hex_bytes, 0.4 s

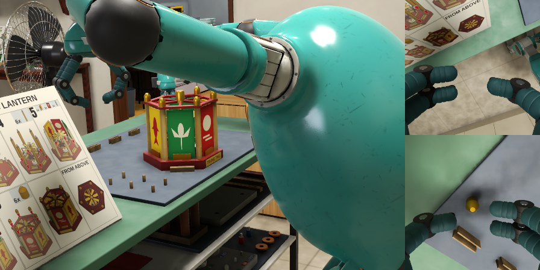R -127 404 1770, 1 100 -4, 30 -4 -95, 33, tips 0 -25 129, 12 25 130, -12 25 130. L -199 195 974, -1 100 0, 85 1 53, 29, tips 0 24 130, 12 -23 131, -12 -23 131. Base. Camera 445, -1 26 97, 100 4 0

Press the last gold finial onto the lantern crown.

80A7F793F800800800D0280080C8008007B18078007B1806800800800800800800C47800800800800800800800800800800800800
